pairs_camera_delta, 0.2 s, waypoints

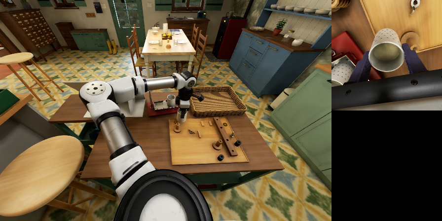R 100 11 673, 0 68 73, -5 73 -68, 57. Base. Camera 608, 0 -68 -73

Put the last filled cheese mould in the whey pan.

position x=-124 y=-83 z=+53 rotation rx=+0.0 ry=-7.1 rz=-7.5 grip=-10 | base forward=-1 left=+0 turn_left=+0.0
